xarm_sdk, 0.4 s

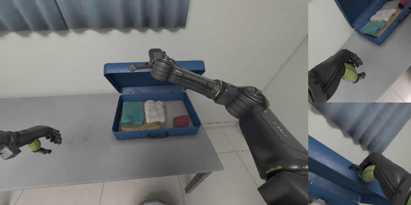R 669 -68 1189, 68 -1 -73, 73 -3 68, 0, tips 12 46 121, 17 52 125, 3 48 123, -12 44 120, -29 55 109. L 378 378 989, -1 0 -100, -94 33 1, 26, tips 15 -26 125, 21 -67 126, 4 -67 126, -13 -67 121, -28 -69 109. Base. Head -7 42. Camera 107 -8 1433, 74 -9 -67, -12 -99 0
right.set_servo_cartesian([669.4, -68.0, 1188.6, 137.1, -0.7, 88.6])
right.set_gripper_position(0)
right.move_thumb(12.0, 46.5, 120.8)
right.move_index(16.7, 52.1, 124.8)
right.move_middle(2.8, 48.3, 122.9)
right.move_ring(-12.0, 44.1, 120.3)
right.move_little(-28.7, 55.1, 109.3)
left.set_servo_cartesian([378.3, 377.8, 988.7, 179.6, -0.2, -109.5])
left.set_gripper_position(231)
left.move_thumb(14.5, -26.0, 124.7)
left.move_index(21.3, -67.1, 125.8)
left.move_middle(4.1, -67.0, 125.6)
left.move_ring(-13.0, -67.3, 121.4)
left.move_little(-27.7, -69.4, 109.0)
base.move(0.0, 0.0, 0.0)
head.move(-7.0, 41.9)

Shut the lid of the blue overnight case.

right.set_servo_cartesian([665.3, -68.9, 1188.0, 137.2, -0.8, 88.2])
right.move_thumb(18.1, 69.2, 106.4)
right.move_index(19.7, 35.8, 117.6)
right.move_middle(3.8, 45.1, 121.7)
right.move_ring(-11.6, 42.6, 119.5)
right.move_little(-27.7, 52.5, 108.4)
left.set_servo_cartesian([378.3, 377.5, 988.8, 179.6, -0.1, -109.5])
left.set_gripper_position(232)
left.move_thumb(14.7, -25.9, 124.7)
left.move_index(21.3, -66.6, 125.8)
left.move_middle(4.1, -66.6, 125.5)
left.move_ring(-13.0, -66.8, 121.3)
left.move_little(-27.7, -69.0, 109.0)
base.move(-0.1, 0.0, 0.0)
head.move(-7.0, 41.8)
